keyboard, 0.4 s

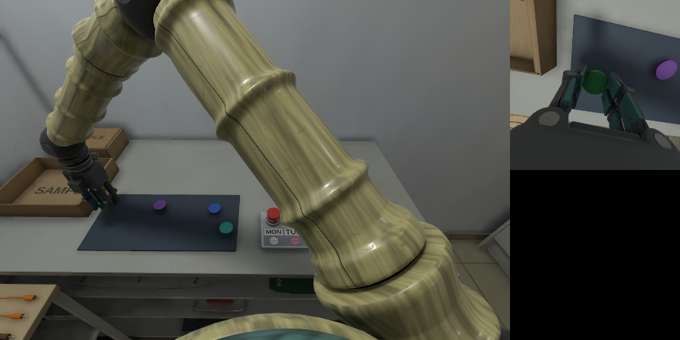R -468 558 467, -1 100 1, 99 1 -11, 38. Base. Head -24 42. Camera 638, 0 67 74, 100 0 0

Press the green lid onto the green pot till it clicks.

> d91 r11 s4 x38
